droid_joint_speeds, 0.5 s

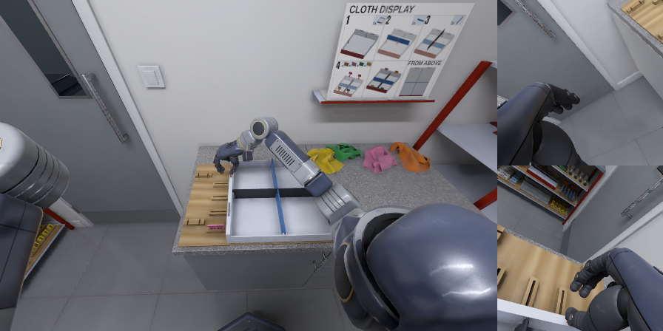R joints 41 55 -54 78 69 -77 -34, 579 -178 143, 4 7 -100, 62 78 8, 20, tips 15 29 124, 24 64 125, 6 64 125, -10 40 66, -21 39 59. L joints -7 108 85 114 -78 -110 -123, 356 383 264, -1 0 -100, -94 34 0, 96, tips 15 12 123, 21 -106 124, 4 -106 125, -13 -107 122, -28 -104 102. Torso joints 650. Base. Head -26 44. Camera 108 -37 645, 64 -32 -70, -44 -90 0

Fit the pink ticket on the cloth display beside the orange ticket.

[0.09, -0.29, -0.15, 0.62, -0.71, 0.01, 0.98, 0.79, 0.000, 0.000, 0.000, 0.000, 0.000, 0.000, 0.000, 0.000, 0.000, 0.000, 0.000, 0.000, 0.000, 0.000, 0.000, 0.00, 0.00, 0.00, 0.00, 0.00, 0.00, 0.00, 0.00, 0.000, 0.000, 0.000, 0.000, 0.000, 0.000, 0.000, 0.000, 0.000, 0.000, 0.000, 0.000, 0.000, 0.000, 0.000, 0.000, 0.000, 0.000, 0.000, 0.00, 0.00]
